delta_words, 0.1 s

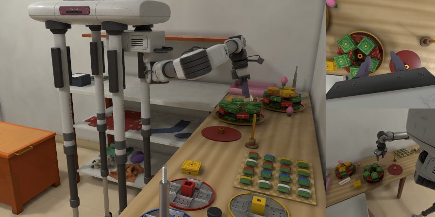R 369 323 1251, 26 97 -3, -10 0 -100, 54. Base. Camera 479, 0 30 95, 100 -1 0

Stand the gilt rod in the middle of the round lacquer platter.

R left 5 up 9 near 53 tipleft 4 close 1 B500500500
